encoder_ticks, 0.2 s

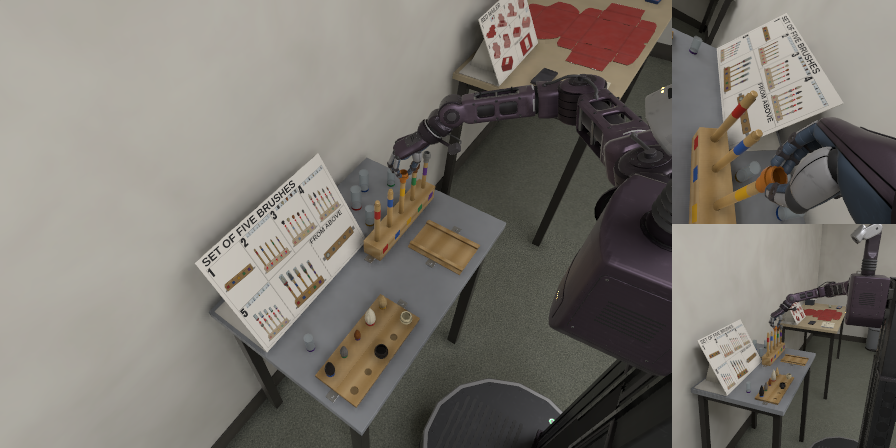R joints 65 63 -81 85 95 -38 -28, 544 -285 217, 7 0 -100, 76 64 5, 16, tips 12 25 104, 21 52 105, 5 54 105, -9 36 47, -18 35 43. Torso joints 773. Base. Camera 182 496 1058, 39 -50 -77, -84 -54 -7
2786,2766,1131,3017,3132,1618,1734,16,12,25,104,21,52,105,5,54,105,-9,36,47,-18,35,43,773,0,0,2048

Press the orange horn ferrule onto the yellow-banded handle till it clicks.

2784,2764,1127,3017,3119,1625,1740,1,16,50,94,19,40,101,4,42,100,-9,35,47,-18,35,43,773,0,0,2048
